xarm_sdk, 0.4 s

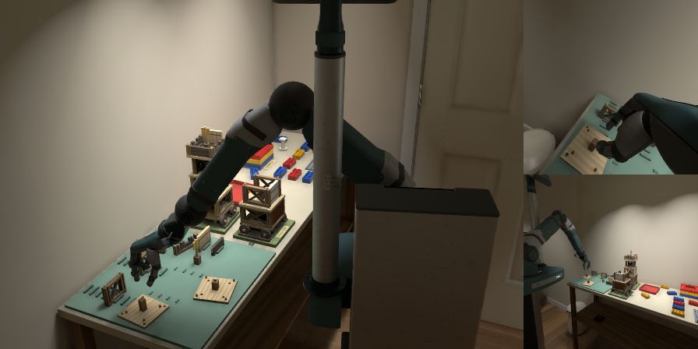R 60 627 114, -23 11 -97, 35 94 3, 14, tips 15 27 124, 15 67 126, 6 43 74. Base. Camera -974 131 931, 88 16 -44, 16 -99 -3
arm.set_servo_cartesian([59.9, 626.8, 114.4, 178.4, -14.8, 159.8])
arm.set_gripper_position(120)
arm.move_thumb(14.9, 26.6, 123.8)
arm.move_index(15.1, 66.9, 125.8)
arm.move_middle(6.3, 43.4, 74.0)
base.move(0.0, 0.0, 0.0)

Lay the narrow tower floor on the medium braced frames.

arm.set_servo_cartesian([60.7, 636.4, 80.6, 178.6, -16.9, 157.4])
arm.set_gripper_position(118)
arm.move_thumb(14.9, 26.7, 123.8)
arm.move_index(14.8, 66.5, 125.6)
arm.move_middle(6.3, 43.2, 74.1)
